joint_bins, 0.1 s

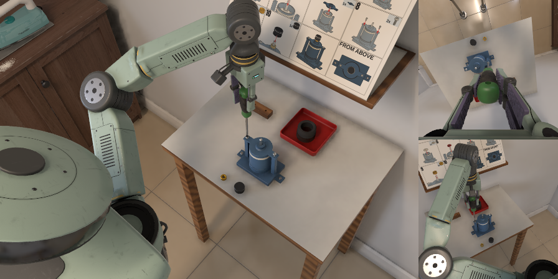R joints -60 112 62 96 63 113 149, 661 48 274, 0 1 -100, 28 96 1, 31. Torso joints 598. Base. Camera 140 -396 1064, 38 45 -81, 66 -74 -10

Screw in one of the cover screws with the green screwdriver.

128 128 128 128 128 128 128 0 128 128 128 128
